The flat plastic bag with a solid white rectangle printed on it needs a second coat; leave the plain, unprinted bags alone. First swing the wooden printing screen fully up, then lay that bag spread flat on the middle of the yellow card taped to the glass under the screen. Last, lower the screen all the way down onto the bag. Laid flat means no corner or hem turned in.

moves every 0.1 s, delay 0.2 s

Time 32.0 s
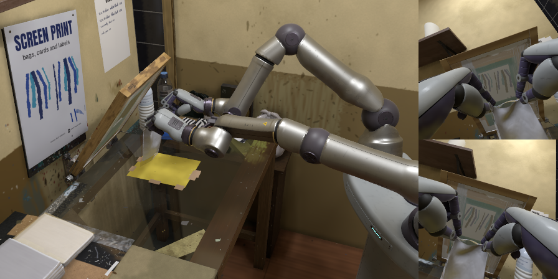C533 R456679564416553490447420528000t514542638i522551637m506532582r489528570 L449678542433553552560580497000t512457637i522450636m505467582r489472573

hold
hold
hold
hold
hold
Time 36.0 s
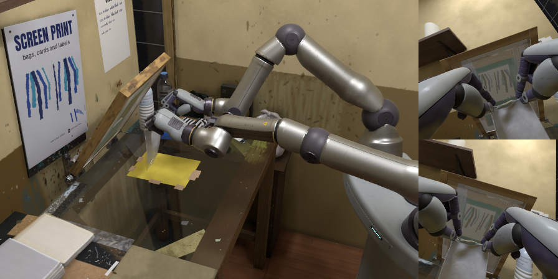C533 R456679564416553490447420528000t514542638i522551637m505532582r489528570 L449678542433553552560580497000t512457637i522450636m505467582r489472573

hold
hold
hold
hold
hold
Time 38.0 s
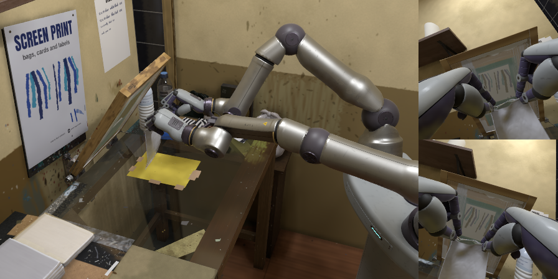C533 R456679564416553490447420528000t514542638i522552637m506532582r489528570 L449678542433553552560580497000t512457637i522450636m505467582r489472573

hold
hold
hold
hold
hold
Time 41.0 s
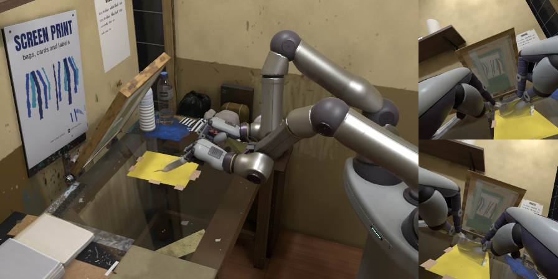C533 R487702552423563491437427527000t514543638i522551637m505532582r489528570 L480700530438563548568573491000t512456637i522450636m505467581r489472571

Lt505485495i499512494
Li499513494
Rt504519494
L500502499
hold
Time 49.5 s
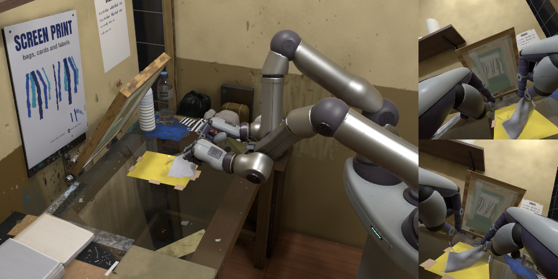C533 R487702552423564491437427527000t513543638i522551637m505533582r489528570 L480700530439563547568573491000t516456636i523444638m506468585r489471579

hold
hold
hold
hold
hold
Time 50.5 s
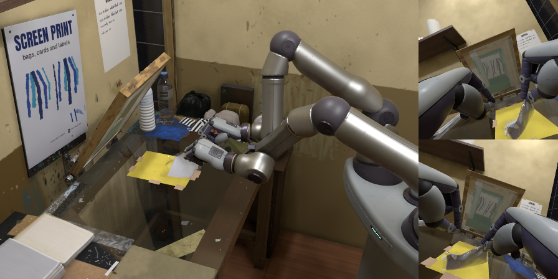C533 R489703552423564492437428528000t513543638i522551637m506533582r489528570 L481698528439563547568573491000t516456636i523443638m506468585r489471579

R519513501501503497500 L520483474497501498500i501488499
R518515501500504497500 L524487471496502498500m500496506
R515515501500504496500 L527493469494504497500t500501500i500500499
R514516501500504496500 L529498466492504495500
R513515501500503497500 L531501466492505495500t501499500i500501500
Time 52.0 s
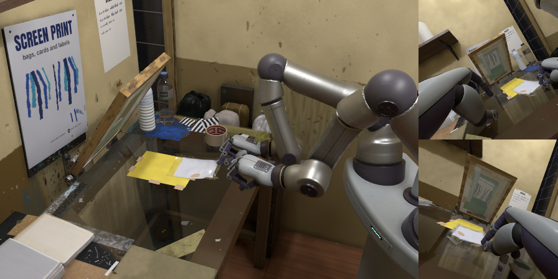C533 R507720553429571502435434536000t513543638i522551637m506533582r489528570 L516692488455582536574557464012t517473637i525425638m506463599r489469588

R498498501
R497497502t505514496i499493497m500499500r500500503
R498498502t505502498i501508502m500501508r500501510
R499499501t504492499i501516501m500503513r500501510
Rt504489499i502518502m500502509r500502510
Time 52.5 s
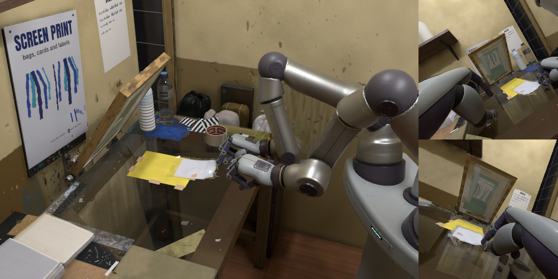C533 R506720554429571502435434536000t513543638i522551637m506533582r489528571 L516692489455582536574556464012t516473637i525425638m506463599r489469588

Rt500489500i501516500r500502510
Rt499495500i500505499m500501504
Rm500502507
Ri500497499
hold
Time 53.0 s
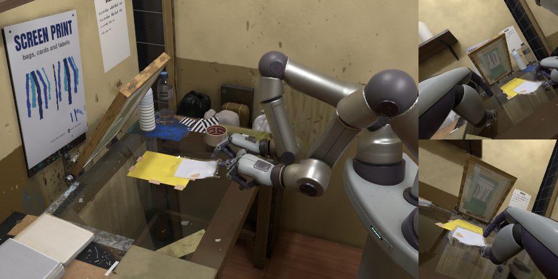C533 R506719554429571502435434536004t517533637i524571638m505535593r489530588 L516692489455582536574556464012t516473637i525425638m506463599r489469588

Rt500496500i500503500
R503500499500501500500t500494500i501506500
R507499497500502500500
R511499496500503500500
R513498495500504500500
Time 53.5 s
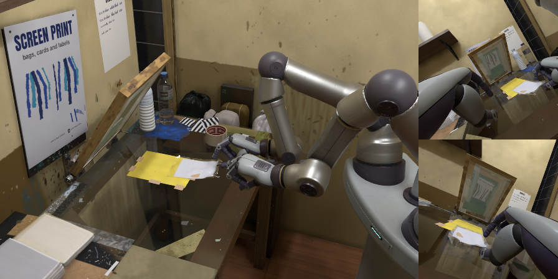C533 R507719554429571503435434537010t516529637i524574638m505536598r489530588 L516692489455582536574556464012t516473637i525425638m506463599r489469588

R513494494500505498500
R512488494500505495500
R508482494500503493500
R505477494500502491500
R501477496501499489500
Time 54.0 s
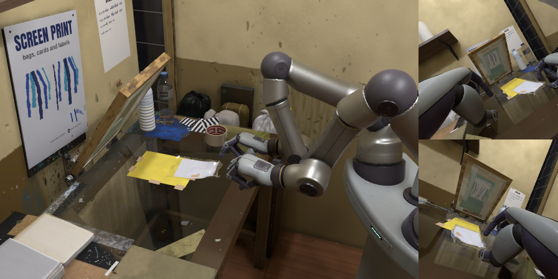C533 R513716551432573508435436541012t516527637i525575638m505536598r489530588 L516692489455582536574556464012t516473637i525425638m505463599r489469588

R497477497502495488500
R493480499504492489500
R490483499506489490500
R489485500506488491500
R489485500505488492500
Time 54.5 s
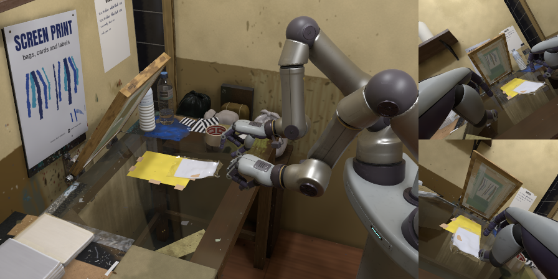C533 R513704549448585507421449533012t516527637i525575638m505536598r489530588 L516692489455582536574556464012t516473637i525425638m506463599r489469588

R491488501504490493500
R493491501503493495500
R496495500502496497500
R499498500
hold
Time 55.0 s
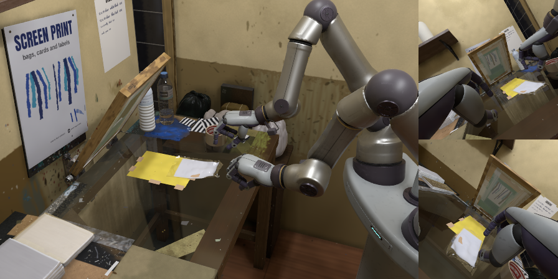C533 R509698549458591507411458514012t516527637i525575638m506536598r489530588 L516692489455582536574556464012t516473637i525425638m505463599r489469588

hold
hold
Rt516505500i501513501m500504508r500501502
Rt544527491i503535499m500529534r500508518
Rt555549475i507568480m500585540r496555546
Rt539564458i507563473m500614513r492600535
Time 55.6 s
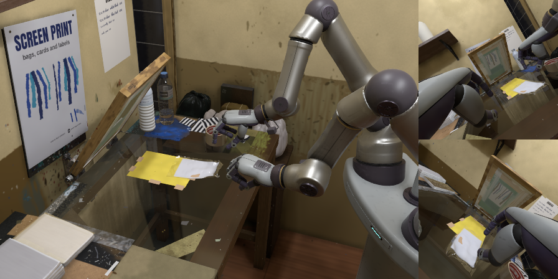C533 R509698549459591507410458513015t526530637i525583639m506539603r489531590 L516692489455582536574556464012t516473637i525425638m506463599r489469588

Rt502565451i505545471m500600480r490611502
Rt488542467
Rt488519485i501505495m500514489
Rt494504498i499493506m500497503r499511489
Rt501498502i497474517m500482513r500497501
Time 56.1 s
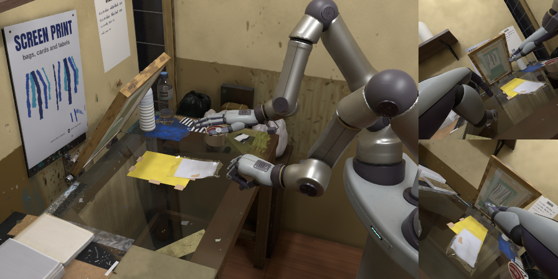C533 R509698549459591507410458513033t566611583i533657608m505665616r479650617 L516692489455582536574556464012t516473637i525425638m506463599r489469588

Rt505495504i496459518m500460517r503475514
Rt506493505i496456510m500451512r505454517
Rt505495503i497470503m500458504r504456511
Rr503466501
Ri499492498m500490499
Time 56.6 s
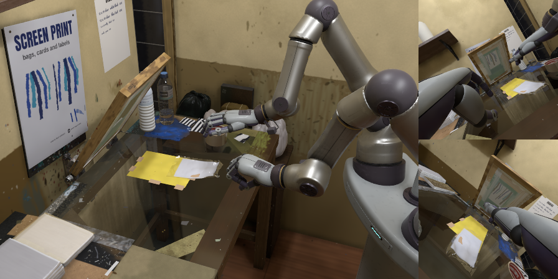C533 R509698549459591507410458513000t569607587i528610628m505619635r482621628 L516692489455582536574556464012t516473637i525425638m505463599r489469588

hold
R499501500
R494508499500500501500i500499500
R488516499501500502500
R481523499501501503500
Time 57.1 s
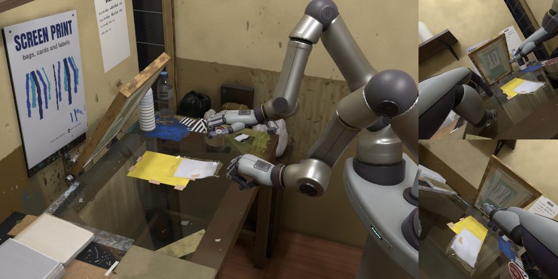C533 R508698549459591507410458513000t571606587i527598626m506603633r484596627 L516692489455582536574556464012t516473637i525425638m506463599r489469588

R477527498501501504500
R476530498502501504500
R477530498502501503500
R476531498502501503500
R476529498502500504500
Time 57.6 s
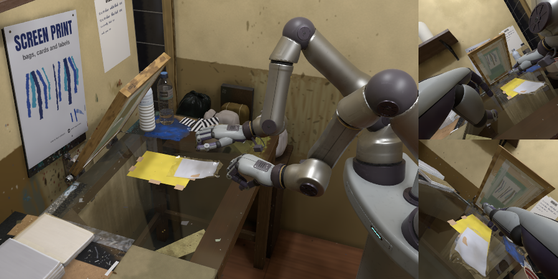C533 R498711549454588509413453513000t571606587i527598626m505603633r484596627 L516692489455582536574556464012t516473637i525425638m506463599r489469588

R478528498502500504500
R481525499501501503500
R487520499501501502500
R493514500
R497511500
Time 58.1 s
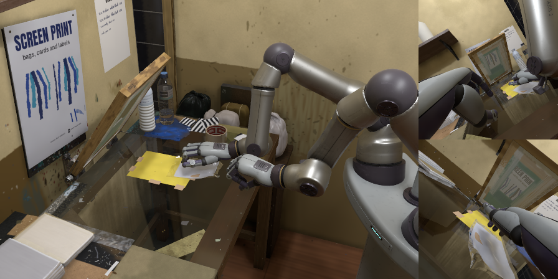C533 R485727548449585512416448513000t571606587i527598626m506603633r484596627 L516692489455582536574556464012t516473637i525425638m506463599r489469588

R498510501
R498508501
R499507501
hold
Rm500496500
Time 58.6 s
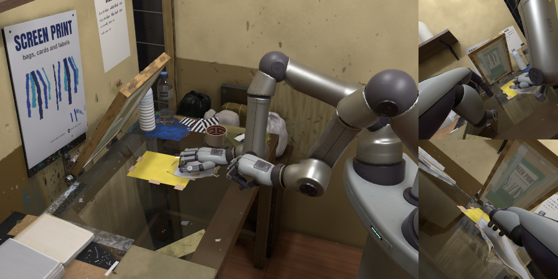C533 R483732548448584513416447513000t571606587i527598626m506605633r484596627 L516692489455582536574556464012t516473637i525425638m506463599r489469588

hold
Rm500495501
Rm500494501
R498504500
R493504500m500493501
R489504500499501498500
R486504500499502498500m500494501
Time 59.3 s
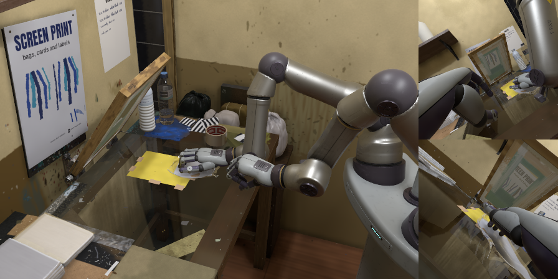C533 R482732548447584513417446513000t571606587i527598626m505605633r484596627 L516692489455582536574556464012t516473637i525425638m506463599r489469588

R485505500m500494501
R488505499499501498500m500494501
R493505499
hold
R500505500
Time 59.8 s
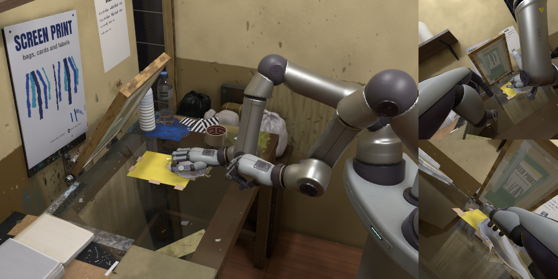C533 R475732549447584514418445515000t571606587i527598626m505603633r484596627 L516692489455582536574556464012t516473637i525425638m505463599r489469588

hold
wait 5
R498505500500501497500
R495504500
R491504500499501498500
R487504500499502498500
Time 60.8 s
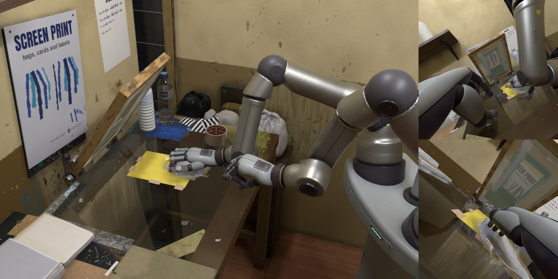C533 R473732549447584516418445516000t571606587i527598626m505602633r484596627 L516692489455582536574556464012t516473637i525425638m506463599r489469588

R483504500499502498500m500496501
R481504500499502498500
R481504501499502498500
R482504501499502498500m500497501
R483505503499502498500
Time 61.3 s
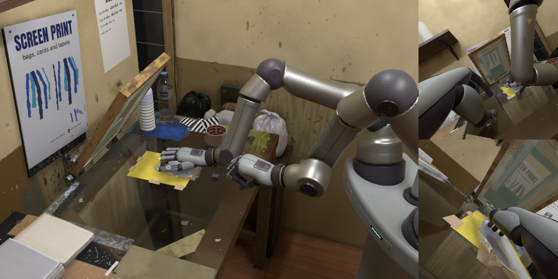C533 R465732549448584517418445519000t571606587i527598626m505601633r484596627 L516692489455582536574556464012t516473637i525425638m505463599r489469588

R484505503
R487505503499501498500m500498501
R491505502
R496505501
hold
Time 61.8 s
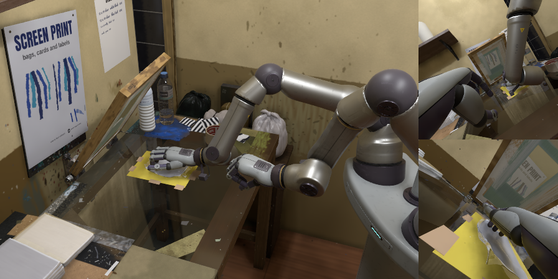C533 R456732551449584519419446521000t571606587i527598626m506602634r484596627 L516692489455582536574556464012t516473637i525425638m506463599r489469588

hold
R501501500
R501496499
R501490499m500497500
R502484499500500499500
R507478498500500498500m500502499
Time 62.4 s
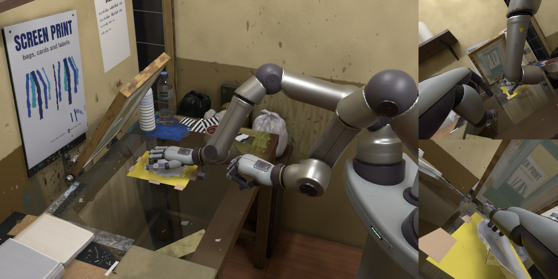C533 R455731551450584518418447522000t571606587i527598626m505601634r484596627 L516692489455582536574556464012t516473637i525425638m505463599r489469588

R513474497499499498500
R519470496499499497500
R523468496499499496500m500501500
R526467496499498496500
R527467495499498496500
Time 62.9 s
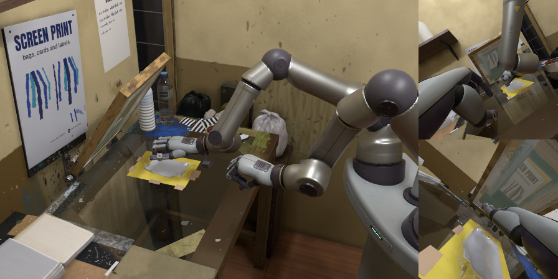C533 R461719549452586517417449521000t571606587i527598626m505602633r484596627 L516692489455582536574556464012t516473637i525425638m506463599r489469588

R528467494499499496500
R527469494499499496500
R523474495499499496500
R517480496
R509489498500500498500
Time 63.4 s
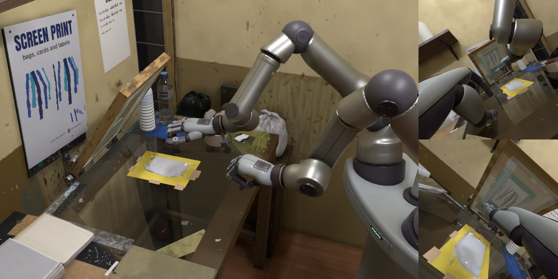C533 R475703546457589514413454520000t571606587i527598626m506602633r484596627 L516692489455582536574556464012t516473637i525425638m505463599r489469588

hold
hold
hold
R496507502500498500500
R492514503500495500500
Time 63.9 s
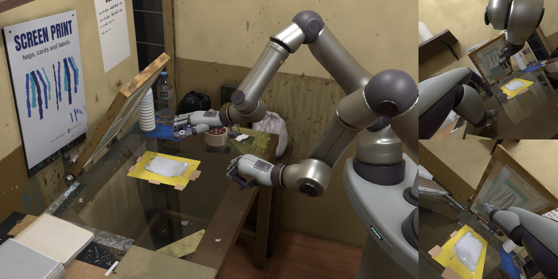C533 R481695545460590514412457520000t571606587i527598626m506602633r484596627 L516692489455582536574556464012t516473637i525425638m506463599r489469588

R488520505500493500500
R484524506500492500500
R483527507499492500500
R483527507499491501500
R483527507500491501500
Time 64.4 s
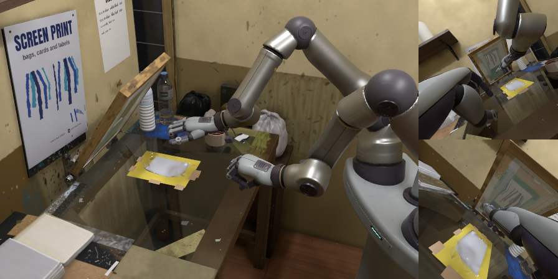C533 R477702547459591511410458512000t571606587i527598626m505602633r484596627 L516692489455582536574556464012t516473637i525425638m506463599r489469588

R483526506500491500500
R486521505500493500500
R490516505500495501500
R495508502
hold
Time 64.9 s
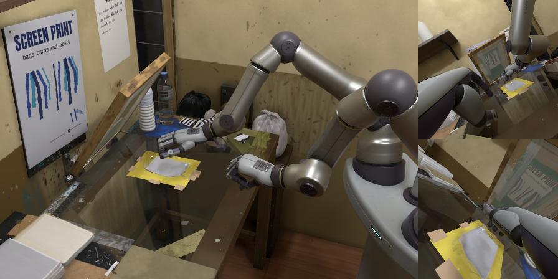C533 R467718550459591503409459497000t571606587i527598626m505602633r484596627 L516692489455582536574556464012t516473637i525425638m505463599r489469588

hold
hold
R499503502502501501500
R497507505504502501500
R496511506506503502500
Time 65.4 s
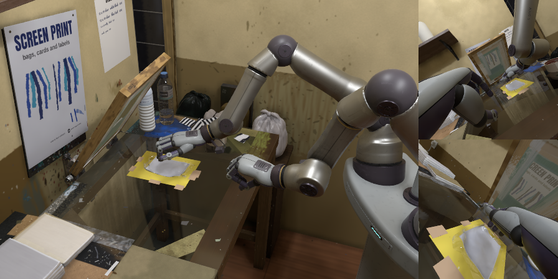C533 R465720551457590503410458495000t571606587i527598626m505602633r484596627 L516692489455582536574556464012t516473637i525425638m505463599r489469588

R496513507507504502500
R496513508508504502500
R496513508508504503500
R495512507507503503500
R494510506505502502500
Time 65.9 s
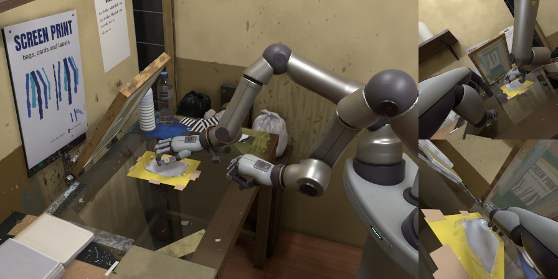C533 R463726556455588516411455495000t571606587i527598626m505602633r484596627 L516692489455582536574556464012t516473637i525425638m505463599r489469588

R493507504503502501500
R492504503
R492502502
R491500503
R491500503
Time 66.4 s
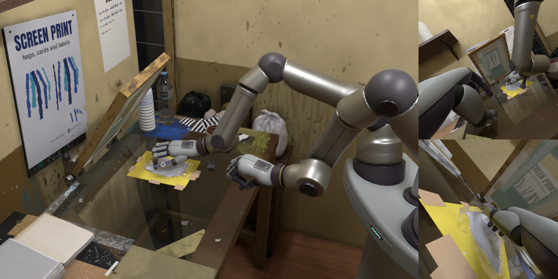C533 R459730559453585524412453495000t571606587i527598626m505602633r484596627 L516692489455582536574556464012t516473637i525425638m505463599r489469588

R491501503
R491500502
R492500503
R493500503
R494500502
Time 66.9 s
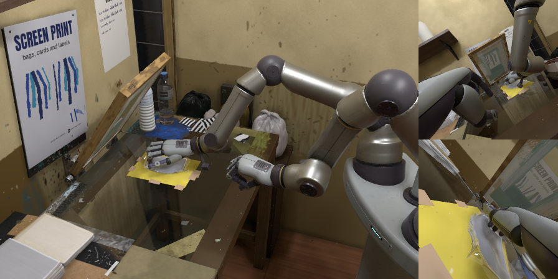C533 R455731560453585524412453495000t571606587i527598626m506602633r484596627 L516692489455582536574556464012t516473637i525425638m505463599r489469588

hold
R499500500
hold
hold
hold
Li500499500
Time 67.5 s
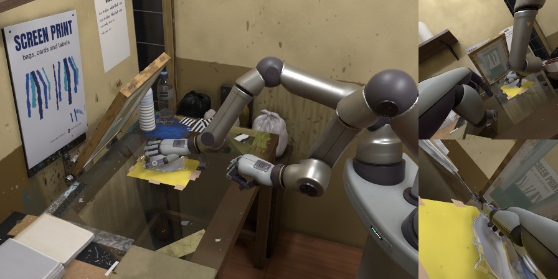C533 R452731561453585524412453495000t571606587i527598626m506602633r484596627 L516692489455582536574556464012t516473637i525425638m505463599r489469588

Lt516494500i501489501m500497507r500500502
Lt544472491i504461497m500471533r499489521
Lt555451474i507436483m500415540r496447546
Lt539436457i507434470m500386513r492401534
Lt502435451i505455471m500400480r490391500
Lt488458467i502481484r493427480
Lt487482487i500496496m500488491r497469481
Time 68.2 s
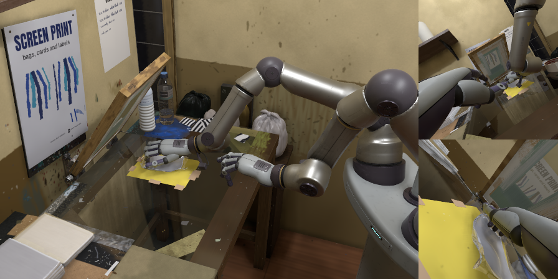C533 R452731561453585524412453495000t571606587i527598626m505602633r484596627 L516692489455582536574556464030t568439622i530374631m505410641r487440626

Lt494500503i499512511m500507507r499490491
Lt497515511i495544529m500547525r502515511
Lt489531515i492579530m500596512r507572521
Lt477544509i491591514m500609479r510607498
Lt466550498i494561500m500576462r508597467
